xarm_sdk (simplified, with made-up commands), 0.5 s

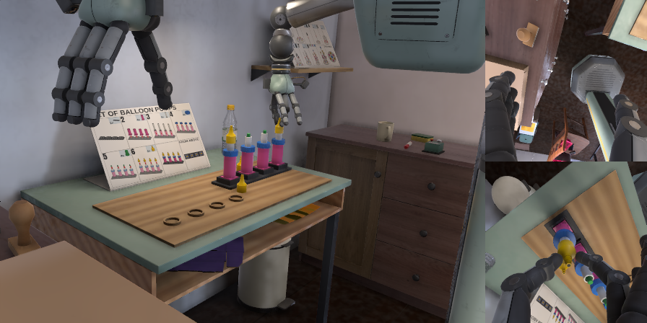R 499 -514 170, -5 4 -100, -75 65 7, 16, tips 0 -14 143, 23 95 135, 0 20 147, -23 95 135. L 333 353 324, 0 0 -100, 0 -100 0, 126, tips 0 76 145, 23 -74 147, 0 -74 147, -23 -74 147. Base. Camera -34 743 398, 45 -86 -26, -88 -47 5
right.set_servo_cartesian([498.6, -513.7, 170.3, 175.9, -0.1, -131.0])
right.set_gripper_position(110)
right.move_thumb(0.0, -13.7, 143.4)
right.move_index(23.0, 94.8, 135.0)
right.move_middle(0.0, 20.3, 147.1)
right.move_ring(-23.0, 94.6, 135.3)
left.set_servo_cartesian([333.1, 352.7, 323.8, 180.0, 0.1, 0.0])
left.set_gripper_position(850)
left.move_thumb(0.0, 75.7, 144.9)
left.move_index(23.0, -74.1, 146.5)
left.move_middle(0.0, -74.1, 146.5)
left.move_ring(-23.0, -74.1, 146.5)
base.move(0.0, 0.0, 0.0)

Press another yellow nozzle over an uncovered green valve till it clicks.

right.set_servo_cartesian([512.3, -498.5, 221.6, 175.8, 0.7, -110.0])
right.set_gripper_position(180)
right.move_thumb(0.0, -22.9, 144.4)
right.move_index(23.0, 101.6, 130.1)
right.move_middle(0.0, 21.8, 146.6)
right.move_ring(-23.0, 101.4, 129.9)
left.set_servo_cartesian([333.2, 352.8, 323.2, 180.0, 0.1, 0.0])
base.move(-0.1, 0.0, 0.0)
